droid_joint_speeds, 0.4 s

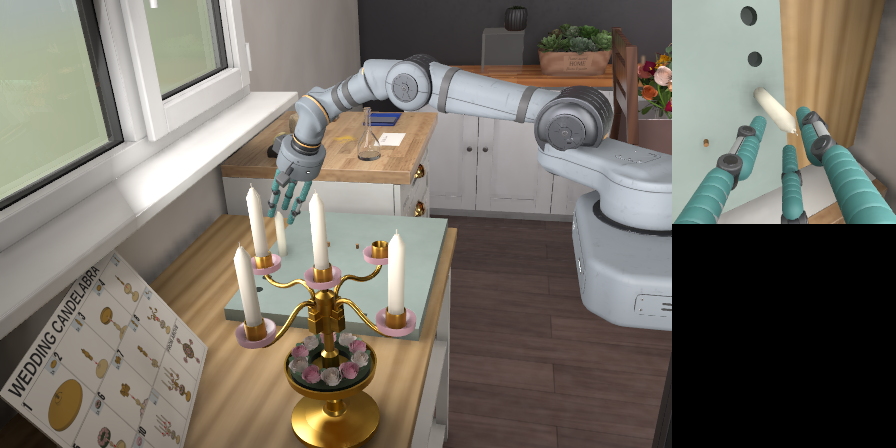R joints 47 -30 73 43 -16 43 28, 781 -310 149, 42 -17 -89, 75 62 23, 40. Torso joints 796. Camera 263 933 746, 27 -86 -43, -96 -27 -7

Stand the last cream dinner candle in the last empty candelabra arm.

[-0.02, 0.02, 0.04, -0.03, 0.01, -0.01, 0.00, 0.69, 0.000]
